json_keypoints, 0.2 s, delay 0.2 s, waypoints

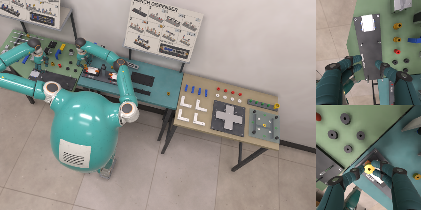R 466 190 874, 0 0 -100, 76 -64 0, 15, tips 0 -16 144, 12 15 146, -12 16 146. L 314 406 948, 1 0 -100, 98 -18 1, 30, tips 0 24 146, 12 -23 146, -12 -23 146. Base. Camera -600 -367 2462, 49 -1 -87, 21 -97 13
{"right": {"points": [465.0, 190.7, 994.0, 452.2, 201.6, 873.9, 478.8, 179.2, 874.1], "thumb": [0.0, -16.4, 144.5], "index": [11.5, 14.7, 145.7], "middle": [-11.5, 16.3, 146.0]}, "left": {"points": [313.6, 406.4, 1068.2, 338.9, 401.6, 948.3, 289.5, 410.8, 948.0], "thumb": [0.0, 24.1, 145.8], "index": [11.5, -23.3, 146.5], "middle": [-11.5, -23.3, 146.5]}, "base": [0.0, 0.0, 0.000]}

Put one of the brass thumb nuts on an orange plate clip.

{"right": {"points": [465.4, 191.8, 992.0, 457.3, 198.8, 872.0, 472.9, 185.9, 871.9], "thumb": [0.0, -3.3, 139.4], "index": [11.5, 5.2, 142.4], "middle": [-11.5, 5.9, 142.5]}, "left": {"points": [314.1, 406.5, 1068.0, 339.4, 401.8, 948.1, 290.4, 411.1, 947.8], "thumb": [0.0, 24.0, 145.8], "index": [11.5, -23.3, 146.0], "middle": [-11.5, -23.3, 146.0]}, "base": [0.4, 0.3, 0.000]}
